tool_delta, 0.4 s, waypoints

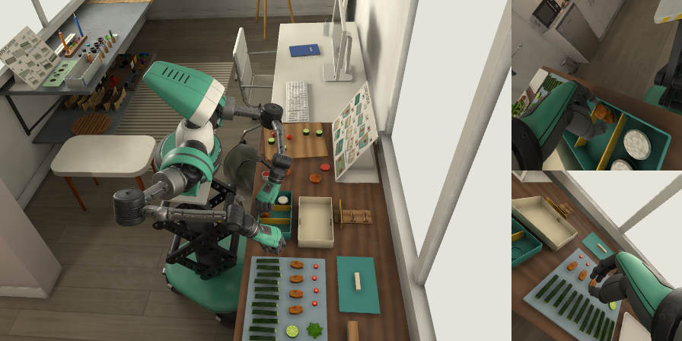R -29 1158 833, 0 100 0, 100 1 9, 13, tips 15 33 125, 24 61 125, 6 61 125, -10 40 66, -21 39 59. L -51 1294 1129, 0 100 -1, 64 1 77, 25, tips 15 -19 124, 15 -74 125, 6 -44 74, -10 -40 66, -21 -39 59. Base. Camera 2214, -5 69 72, 100 7 0

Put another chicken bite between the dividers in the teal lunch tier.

R500500500500500500501t500500500i500500500m500500500r500500500l500500500 L499500508500499500501t500499500i500500500m500500500r500500499l500500500 B500500500
